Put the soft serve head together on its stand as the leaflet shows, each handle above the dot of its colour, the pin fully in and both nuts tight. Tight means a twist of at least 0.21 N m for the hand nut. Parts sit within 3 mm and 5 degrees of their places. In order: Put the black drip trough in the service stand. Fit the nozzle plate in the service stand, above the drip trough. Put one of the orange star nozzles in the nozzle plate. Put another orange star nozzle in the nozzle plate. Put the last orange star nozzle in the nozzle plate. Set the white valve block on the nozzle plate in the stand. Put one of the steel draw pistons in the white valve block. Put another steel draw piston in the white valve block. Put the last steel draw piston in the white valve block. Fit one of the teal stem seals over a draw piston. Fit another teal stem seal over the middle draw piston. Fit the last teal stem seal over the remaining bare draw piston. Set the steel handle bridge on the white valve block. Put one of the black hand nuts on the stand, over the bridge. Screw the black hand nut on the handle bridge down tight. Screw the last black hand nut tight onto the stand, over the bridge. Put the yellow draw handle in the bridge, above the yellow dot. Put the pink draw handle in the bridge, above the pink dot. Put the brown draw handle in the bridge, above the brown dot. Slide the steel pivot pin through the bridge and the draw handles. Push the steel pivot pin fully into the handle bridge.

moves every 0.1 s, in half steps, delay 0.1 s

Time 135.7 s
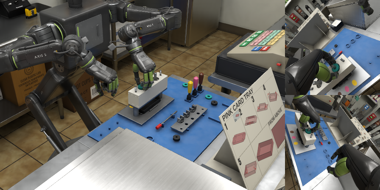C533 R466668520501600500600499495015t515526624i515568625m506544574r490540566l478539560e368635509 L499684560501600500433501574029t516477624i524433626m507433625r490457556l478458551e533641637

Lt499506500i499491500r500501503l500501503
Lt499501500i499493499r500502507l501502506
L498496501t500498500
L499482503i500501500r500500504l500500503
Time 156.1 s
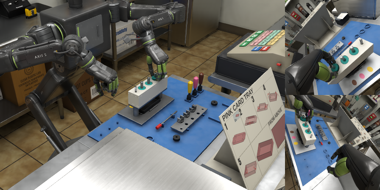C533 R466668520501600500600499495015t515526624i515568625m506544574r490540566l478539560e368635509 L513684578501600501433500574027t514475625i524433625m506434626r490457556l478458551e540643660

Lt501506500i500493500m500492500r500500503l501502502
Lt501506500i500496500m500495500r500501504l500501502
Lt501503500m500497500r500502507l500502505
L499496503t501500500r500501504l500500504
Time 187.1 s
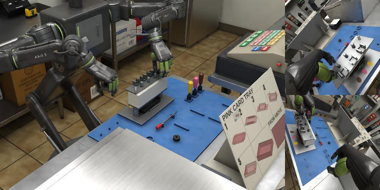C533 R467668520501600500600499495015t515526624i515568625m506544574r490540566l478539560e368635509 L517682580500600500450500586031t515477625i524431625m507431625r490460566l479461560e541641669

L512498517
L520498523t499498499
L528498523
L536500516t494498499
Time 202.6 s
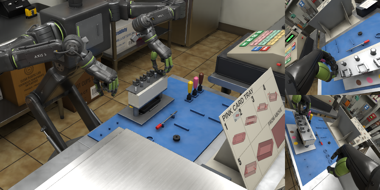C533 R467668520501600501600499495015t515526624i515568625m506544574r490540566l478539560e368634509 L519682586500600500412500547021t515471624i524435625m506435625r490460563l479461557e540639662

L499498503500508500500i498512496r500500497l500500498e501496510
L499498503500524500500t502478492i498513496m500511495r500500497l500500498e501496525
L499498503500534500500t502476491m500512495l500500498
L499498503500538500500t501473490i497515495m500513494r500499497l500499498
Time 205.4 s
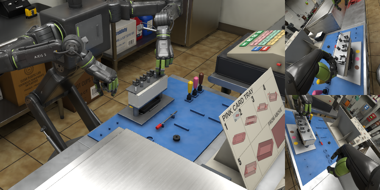C533 R466668520501600501600499495015t515526624i515568625m506544574r490540566l478539560e368635509 L518682586500600500499500600019t515470624i525439624m506434626r490457556l478458551e540643683

L504498501500512500500
hold
hold
L501498502500500500500
hold
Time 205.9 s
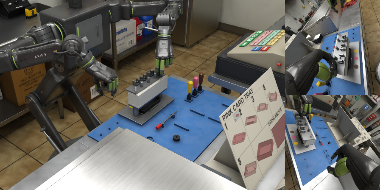C533 R466668520501600500600499495015t515526624i515568625m506544574r490540566l478539560e368635509 L518682586499600500505500600019t515470624i525439624m506434626r490457556l478458551e540643683

Lt493473489i498507498m499517493
hold
Lt494477491i498506498m500515494
Lt497490497i499503499m501506498
Lt500501500i500499500m501500500
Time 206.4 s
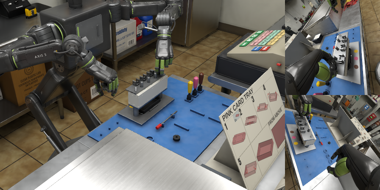C533 R466668520501600500600499495015t515526624i515568625m506544574r490540566l478539560e368635509 L518682586499600500505500600018t515470624i524440625m505434626r490457556l478458551e540643683

Lt500503500i501497500m501497500
Lt499504500i501495500m500495500
Lt499508500i500489500m500492499r500502504l500500502
Li500487500m500495499l500501503
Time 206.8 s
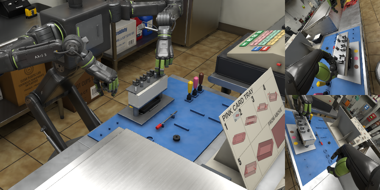C533 R467668520501600500600499495015t515526624i515568625m506544574r490540566l478539560e368635509 L518682586499600500505500600025t515473624i525438624m506430626r490457556l478458551e540643683

Lt500504500i500487501m500499500r500502507l501503504
L499498498500498500500i499487501r500500504l501502505
L499500496500488500500i499489501r500500504l500500503
L499500498502474499500i499492501l500500503
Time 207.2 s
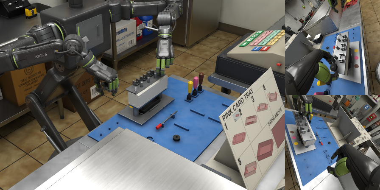C533 R467668520501600500600499495015t515526624i515568625m506544574r490540566l478539560e369635509 L519682587499600500504501600038t515479624i524427625m506426625r490459562l479461556e540643684

L499498503502464499500i500503501r500500502
L499496504499462498500i500506500
L501496504499462498500i501506500r500501501l501500501
L501498502500462500500r500501501
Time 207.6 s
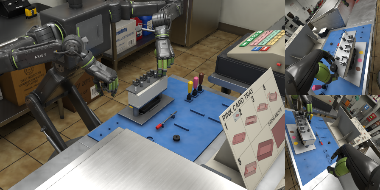C533 R466668520501600500600499495015t515526624i515568625m506544574r490540566l478539560e368635509 L519682586500600500481500598039t515480624i523424626m506427625r490459565l478461559e540642682

L498500501500464500500
L498498501500464500500
L501498502500462500500
L499498503500462500500e501488470
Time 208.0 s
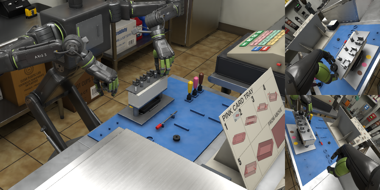C533 R467668520501600500600499495015t515526624i515568625m506544574r490540566l478539560e368635509 L519682586499600500454500589038t515480624i524427626m506427625r490460566l479461559e540641678

L499498503500464500500
L499498503500464500500
L499498503502464499500
L501498502502462499500
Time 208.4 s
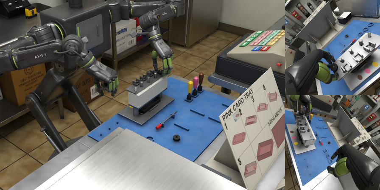C533 R467668520501600500600499495015t515526624i515568625m506544574r490540566l478539560e368635509 L519682586499600499431500572038t515480624i524427626m506427625r490460566l479461559e540639672

L501498502500462500500
L499498503499464498500
L499498503499476498500
hold
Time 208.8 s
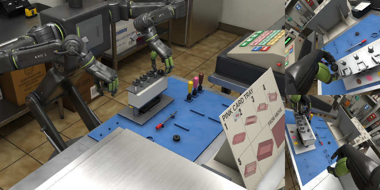C533 R467668519501600500600499495015t515526624i515568625m506544574r490540566l478539560e368635509 L519682586500600500413500550038t515480624i524427626m506427625r490460566l479461559e540638663

hold
Lt500497501i500505500m500504500
Lt500496501i500506500m500505500
Lt500496500i500506500m500505500
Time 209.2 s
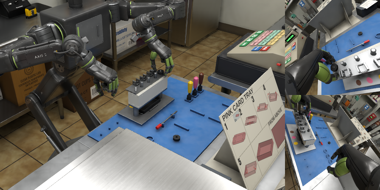C533 R467668520501600500600499495015t515526624i515568625m506544574r490540566l478539560e368635509 L519682586500600499412500547036t515479624i524428626m506428625r490460566l479461559e540638662

Lt500494500i500506500m500505500
Lt500494500i500506500m500505500
Lt500495500i499501500m500505500
Lt500496499i499504499m500502499
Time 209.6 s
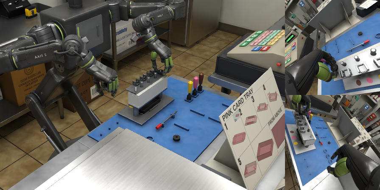C533 R467668519501600501600499495015t515526624i515568625m506544574r490540566l478539560e368635509 L519682586500600499412500547024t515473625i524435626m506434626r490460566l479461559e540638662

Lt501484495i498510497m500507497r500500498l500500498
Lt503473490i498515495m500513494r500500497
Lt503470488i497517494m500515493r500500497l501500497
Lt503470488i497518494m499516493r500500497
Lm499516493r500500497l501499497
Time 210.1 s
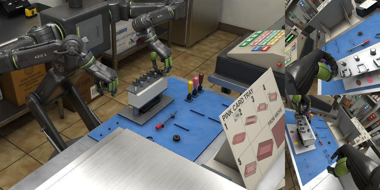C533 R466668519501600501600499495015t515526624i515568625m506544574r490540566l478539560e368635509 L519682586500600499412500547020t515471624i524436626m506435625r490460563l479461557e540638662

Lr500500497
L501498504500512500500r500500497l500500498
L501498504500528500500r500499497l500500498e504498532
L499498504500536500500
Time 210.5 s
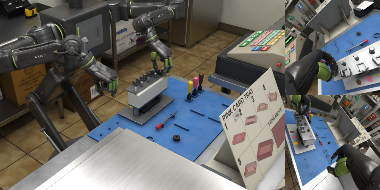C533 R466668519501600501600499495015t515526624i515568625m506544574r490540566l478539560e368635509 L519682586500600500415500553020t516471624i524436626m505436625r490460559l479460554e540638663

L499498503500538500500
L499498503500538500500t499470488m500514494r499499498l500499499
L499498503500538500500
L498498501500538500500t495470488m501512495r500499499l500499499
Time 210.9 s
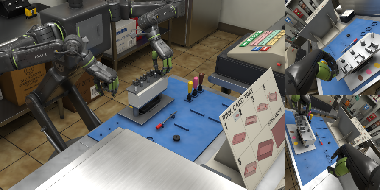C533 R467668520501600501600499495015t515526624i515568625m506544574r490540566l478539560e368634509 L519682586500600500433500574019t521470624i523435626m505438625r490459557l479460552e541639671

L496498501501538502500
L496498501499538503500t491470488i498519493r500498499l500499499
L497498503498538501500
L495498504500532500500t487470487m500510495
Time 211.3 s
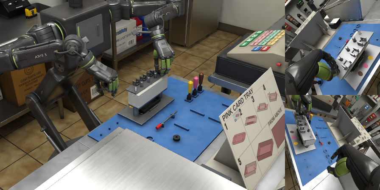C533 R467668520501600501600499495015t515526624i515568625m506544574r490540566l478539560e368634509 L520682586500600500455500590018t525470624i524435626m506438625r490457556l478458551e540641677

L497498503500522500500
L499498503500516500500t485472488i497516494m501513494
L499498503500498500500
Lt483473488
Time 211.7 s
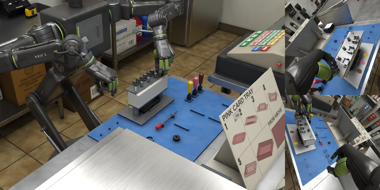C533 R466668520501600500600499495015t515526624i515568625m506544574r490540566l478539560e368634509 L519682586500600500468500595017t525469624i525437625m505436625r490457556l478458551e540642680

hold
hold
Lt483472487i497514495
Li497512496m500516494
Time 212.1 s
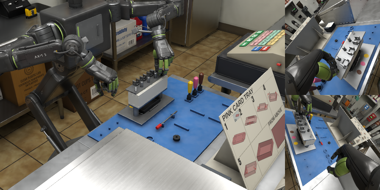C533 R466668519501600501600499495015t515526624i515568625m506544574r490540566l478539560e368634509 L518682586499600500465500594016t520468624i524441624m507434625r490457556l478458551e540642679

Rt500498501i500503501m500500503 Lt488474488i498508497m499517493
Rt500488502i501513502m499501516
Rt500474501i504526501m498519539
Rt501469498i508531498m499551545
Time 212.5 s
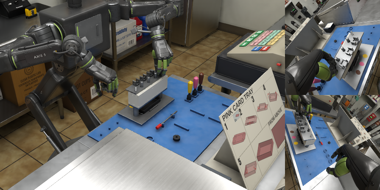C533 R466668519501600501600499495027t515518626i516577627m506543586r490540566l478539560e368634509 L517682586499600500465500594015t517468624i524442624m507434626r490457556l478458551e540642679

Rt500475497i507522497m500555531
Rt500486497i505512497m502538510
Rm502519501
hold
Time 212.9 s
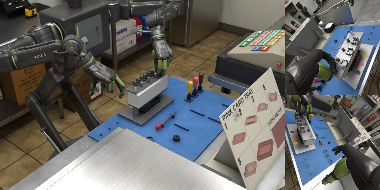C533 R466668519501600501600499495096t515489623i524605624m506600626r490540566l478539560e369634509 L517682586499600500465500594015t517468624i524442624m507434626r490457556l478458551e540642679

Rm500504499 Lt489474488i499507498m499518492
hold
hold
hold
Li498505498
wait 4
L501498504500500500500
hold
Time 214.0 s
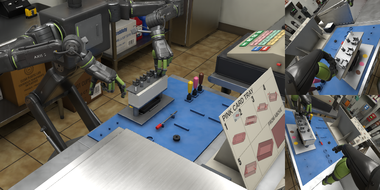C533 R466668519501600501600499495096t515488623i524606624m506606625r490540566l478539560e369634509 L517682586499600500465500594015t517468624i524442624m508434626r490457556l478458551e540642679

Lm498520491
hold
L499498503500500500500t491475489i500502499
hold
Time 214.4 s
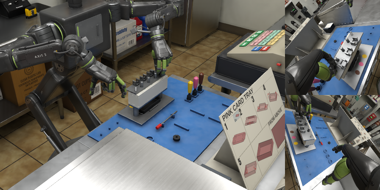C533 R466668519501600501600499495096t515488623i524606624m506606625r490540566l478539560e369634509 L517682586499600500465500594014t514467623i523444623m508433626r490457556l478458551e540642679

hold
Lt494476489i500498501m497521490
hold
L499498503500500500500
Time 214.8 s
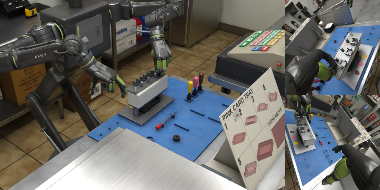C533 R467668519501600501600499495096t515488623i524606624m506606625r490540566l478539560e368634509 L516682585499600499465500594013t513467623i523445623m506433626r490457556l478458551e540642678

L501498504t496476490i498508497m500521491
hold
Lt497478491m500520491
Lt497486495i500500499m500513495
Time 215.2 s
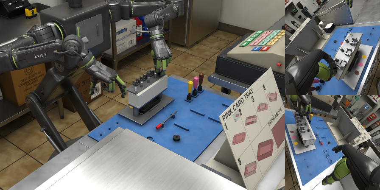C533 R466668519501600501600499495096t515488623i524606624m506606625r490540566l478539560e368634509 L516682585499600499465500594009t513466623i522451621m506433626r490457556l478458551e540642678

Lt499498499i501497501m500502499
Lt500502500i501495502m500498500
Lt499503500i501493502m499497500
Lt499508500i501487502m499493500r500501501l500501501
Lt500512500i501481502m500492499r500501502
Lt501510501i501480502m501497500r500502506l501502505
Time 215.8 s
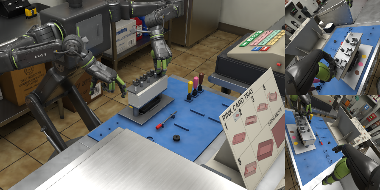C533 R467668520501600500600499495096t515488623i524606624m506606625r490540566l478539560e368634509 L516682586499600500465500594021t513471623i523443623m505428626r490457556l478458551e540642678

Lt502504501i500490501m501502500r500501504l501501504
R501494502t500515502i500486502m500490501 L503492501i500499501r500501507l501501506
R509488501500502500500t500518502i500483502m500487501 L512476505501502497500r500501505
R525490501t500515501i500486501m500488500 L520462511m500501500r500501503l500501503
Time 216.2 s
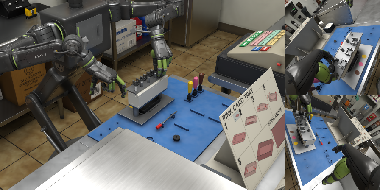C533 R467668519501600501600499495096t515492624i524602625m506604625r490540566l478539560e368634509 L517682586499600500465500594039t514480624i523426625m506426626r490459562l479460556e540642678

R546504500500504500500t500511500i500490500m500489500 L522454518r500500501
R565524499500508500500t500512500i500490500m500489500 L527454533500502500500r500500501l500500501
R577540497498510501500t500507500i500490500m500488500 L542458554500504500500
R585550499497512499500t500504500i500496500m500488500 L554464571500504500500
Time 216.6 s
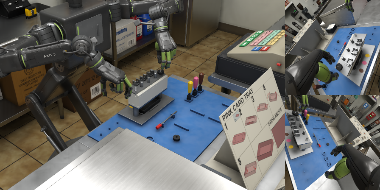C533 R476669519501600501600499492059t515511625i524584626m506587626r490540566l478539560e378632507 L522673589500600500466500594037t515479624i524428626m506427626r490460566l478461559e539638683

R587554498499514498500t500503500i500495500m500495500 L560468580498504501500
R587556498499514498500m500496500e589502497 L561476582500504500500
R587558496499514498500t500503500 L557482576500504500500
R586556494497516499500t500503499i499497499m500497499l501500499 L550488566500504500500
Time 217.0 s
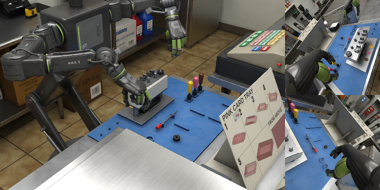C533 R495681518501600501598499482046t515516625i524577626m506577626r490540566l478539560e396633505 L534667606500600500469500595037t515479624i524428626m506427626r490460566l478461560e534639702

R586556494498516501500t500501500i500499500m500499500l501500500 L540498555500504500500
R586556494499514498500 L530506541
R586558494499514498500i500501500m500501500 L516514524
R580560494499514498500e587530530 L505514511
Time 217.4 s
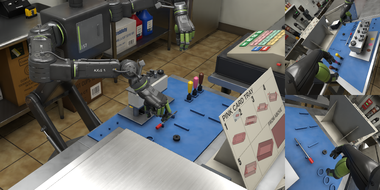C533 R515693517500600501596500471042t515518624i524575626m506575626r490540566l479539560e416637508 L544666618500600499472501596037t515479624i524428626m506427626r490460566l478461560e528641713

R572560495497512499500e575528533
R557558495497508499500e564532530 L498500501e500498500
R534554496499506498500 Le500494500
R516546497
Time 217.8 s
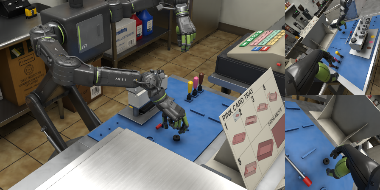C533 R531707516500600501593500463043t515518625i524575625m506576625r490540566l479539560e433644515 L545669619500600500472500596037t515479624i524428626m506427626r490460566l478461560e527641714

R501536497499502498500
R497522499
hold
R498500501
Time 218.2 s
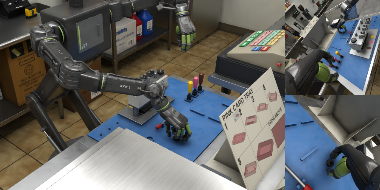C533 R534715515501600501592500462043t515518625i524575625m506576625r490540566l479539560e436649517 L545668619500600499472500596037t515479624i524428626m506427626r490460566l478461560e527641715

hold
hold
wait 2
R495498497 L495496497
L494496495
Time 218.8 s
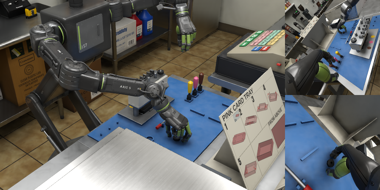C533 R534715515501600501592499462043t515518625i524575625m506576625r490540566l479539560e436649517 L545668619500600499472500596037t515479624i524428626m506427626r490460566l478461560e527641715

hold
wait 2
R498500501
R500502500t500506500i500495500m500495500
hold
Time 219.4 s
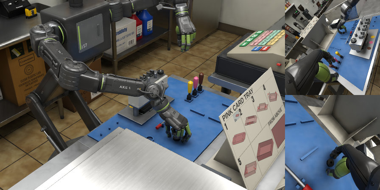C533 R534716515501600501592499462043t515518625i524575625m506576625r490540566l479539560e436649517 L545668619500600499472500596037t515479624i524428626m506427626r490460566l478461560e528641714

R498500501t500506500i500495500m500495500
Rt500505500i500495500m500495500
Rt500505500i500495500m500495500
Rt500505500i500495500m500495500
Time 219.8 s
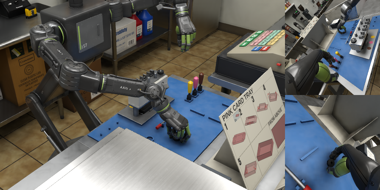C533 R534716515501600501592499462029t515525625i524569625m506569625r490540566l479539560e437649517 L545668619500600499472500596037t515479624i524428626m506427626r490460566l478461560e528641714

Rt500506500i500495500m500495500
Rt500504499i500499500m500499500
Rt501509497i499497499m500497498r500501498l500500498
Rt501515495i499494498m500494497r500500497
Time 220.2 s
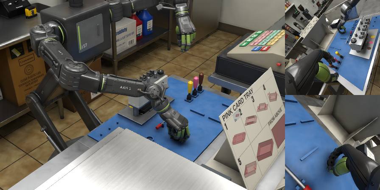C533 R534716515501600501592499462024t515527625i524565626m506566626r490540566l479539560e437649517 L545668619500600499472500596037t515479624i524428626m506427626r490460566l478461560e528641714

Ri499493498m500493497r500500497l500500497
Rt501514496i499492497m500492497r500500497
R496494501r500500497l501501498
R496482501i499493498r500500497l501501498
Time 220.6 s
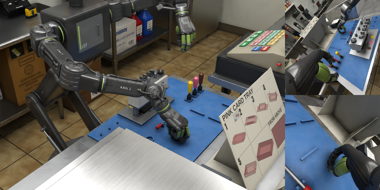C533 R534716515501600501592499462022t515529624i524565625m506566625r490540563l479540557e437649517 L545668619500600499472500596037t515479624i524428626m506427626r490460566l478461560e528641714

R492466502r500500497l500501498
R479448515500502500500
R465436530r500501497l500500498
R450430543500502500500e465454482
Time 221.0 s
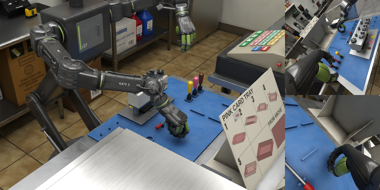C533 R532710517501600501592499461022t515529624i524565625m506566625r490540559l479541554e434646515 L545668619500600499472500596037t515479624i524428626m506427626r490460566l478461560e528641714

R440430550500504500500l500501498e459452481
R434434556500504500500e457456484
R436432558500504500500r500501499l500501499
R434438556501504502500
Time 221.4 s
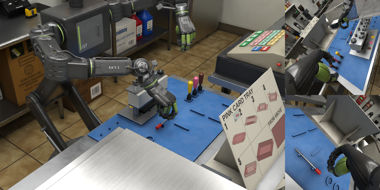C533 R520695527502600500591498459022t515529624i524565625m506566625r490541557l478542552e425636511 L545668619500600499472501596037t515479624i524428626m506427626r490460566l478461560e528641714

R434436558503504501500
R434436558503504501500r499502499
R436438556501504502500e478458503
R443446551501504502500e483458505
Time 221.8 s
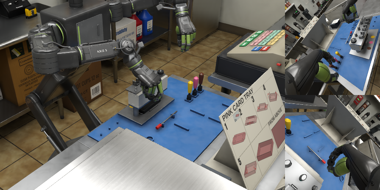C533 R506682540502600500590498456022t515529624i524565625m506566625r490542556l478542551e417629509 L545668619500600499472500596037t515479624i524428626m506427626r490460566l478461560e528641714

R449458545
R457474536501502502500
R465490528
R478506517
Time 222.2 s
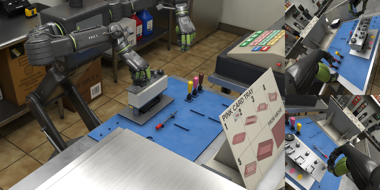C533 R495673550501600500589499454022t515529624i524565625m506566625r490543556l478542551e414622510 L545668619500600499472501596037t515479624i524428626m506427626r490460566l478461560e528641714

R492514507
R496512501
hold
hold
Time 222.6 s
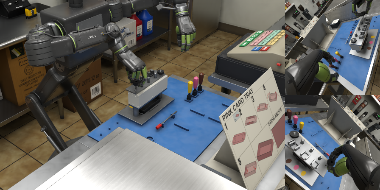C533 R492675552501600500589499454022t515529624i524565625m506566625r490543556l478542551e414623510 L545668619500600499472500596037t515479624i524428626m506427626r490460566l478461560e528641714

hold
R496500501
R496504501
R496506501
R496506501
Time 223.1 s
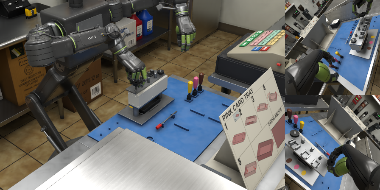C533 R492676552501600500589499454022t515529624i524565625m506566625r490543556l478542551e414623510 L545668619500600499472500596037t515479624i524428626m506427626r490460566l478461560e528641714

R496504501
R494502502
R494500500
R494500495
